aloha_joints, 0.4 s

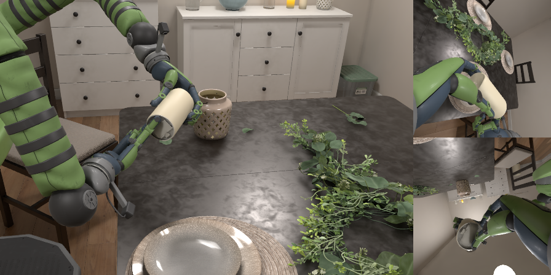R joints 21 33 -25 110 75 99 68, 580 -363 1063, 69 53 49, -23 80 -55, 28, tips 16 10 146, 15 70 144, 6 35 80. L joints -9 58 39 85 -53 13 107, 633 -313 1074, -22 -93 -29, -86 4 51, 68, tips 15 3 147, 23 -80 144, 5 -80 144. Torso joints 453. Camera 549 -1157 1450, 17 87 -47, 98 -18 3
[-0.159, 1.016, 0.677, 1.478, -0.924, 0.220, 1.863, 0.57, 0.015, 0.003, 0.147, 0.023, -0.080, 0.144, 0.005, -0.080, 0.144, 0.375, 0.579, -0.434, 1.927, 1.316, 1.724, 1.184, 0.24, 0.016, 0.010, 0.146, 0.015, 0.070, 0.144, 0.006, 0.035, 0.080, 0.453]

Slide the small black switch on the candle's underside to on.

[-0.160, 1.016, 0.676, 1.478, -0.924, 0.219, 1.864, 0.45, 0.016, -0.016, 0.150, 0.021, -0.059, 0.139, 0.006, -0.070, 0.142, 0.372, 0.578, -0.433, 1.927, 1.316, 1.722, 1.185, 0.12, 0.016, 0.028, 0.146, 0.015, 0.070, 0.144, 0.006, 0.034, 0.081, 0.453]
